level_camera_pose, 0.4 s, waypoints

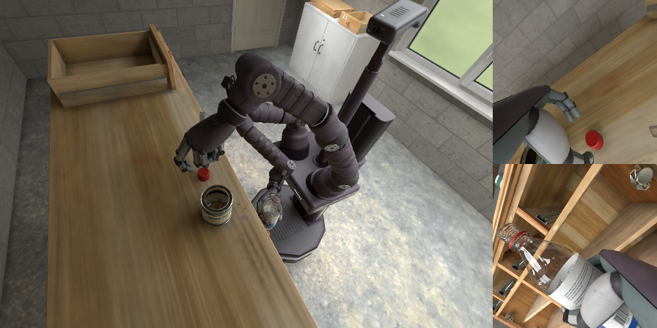R 202 865 395, 29 2 -96, -96 0 -29, 26, tips 16 23 137, 21 67 139, 4 62 139, -13 69 135, -28 83 120. L -64 471 370, -6 100 -3, 87 7 50, 60, tips 15 -4 140, 24 -80 140, 6 -79 140, -9 -32 70, -22 -32 62. Camera 973, 8 79 61, 100 -10 0
R550716349529502404404500471026t500500500i500500500m500500500r500500500l500500500 L484618342494600497587507550060t500500500i500500500m500500500r500500500l500500500

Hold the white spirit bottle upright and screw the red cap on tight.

R550716349529503404404500471011t502524494i499482496m500494497r500497499l500498500 L483622343494600497587507550050t500495500i500505500m500505500r500500499
